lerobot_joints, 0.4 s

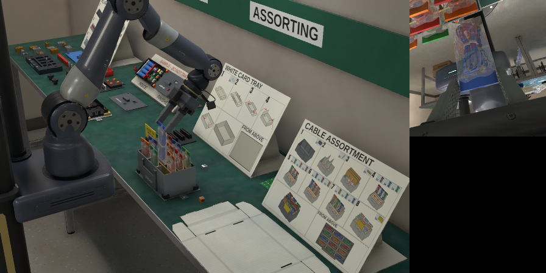R joints 5 39 89 -1 95 -2, 358 -30 244, -69 4 -72, -5 -100 -1, 55. Torso joints 581. Base. Camera -359 -1503 1000, 45 78 -44, 86 -51 0
{"j1.pos": 5.1, "j2.pos": 39.0, "j3.pos": 89.2, "j4.pos": -1.0, "j5.pos": 95.3, "j6.pos": -1.8, "grip.pos": 50, "t1.pos": 581.1, "forward.pos": 0.0, "left.pos": 0.0, "turn_left.pos": 0.0}

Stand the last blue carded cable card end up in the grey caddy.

{"j1.pos": 5.0, "j2.pos": 40.6, "j3.pos": 89.6, "j4.pos": -1.0, "j5.pos": 92.8, "j6.pos": -1.6, "grip.pos": 47, "t1.pos": 581.2, "forward.pos": -0.1, "left.pos": -0.1, "turn_left.pos": 0.0}
